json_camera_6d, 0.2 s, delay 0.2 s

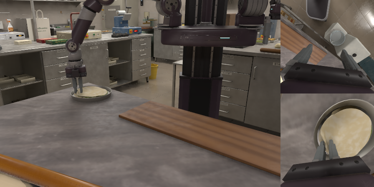R -310 -17 1213, 3 94 33, 99 -8 14, 16. L 503 -188 862, 1 95 33, 98 5 -17, 94. Base. Camera 408, -1 -95 -32
{"right": {"position": [-0.310, -0.017, 1.213], "rotation": [-0.159, -0.317, 0.935, 0.987, -0.084, 0.140], "gripper": 0.016}, "left": {"position": [0.503, -0.188, 0.862], "rotation": [0.175, -0.322, 0.930, 0.984, 0.049, -0.169], "gripper": 0.094}, "base": [0.000, 0.000, 0.000]}

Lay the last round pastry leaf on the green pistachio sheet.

{"right": {"position": [-0.308, -0.039, 1.208], "rotation": [-0.147, -0.318, 0.937, 0.988, -0.081, 0.128], "gripper": 0.016}, "left": {"position": [0.503, -0.188, 0.863], "rotation": [0.175, -0.323, 0.930, 0.984, 0.049, -0.169], "gripper": 0.094}, "base": [0.000, 0.000, 0.000]}
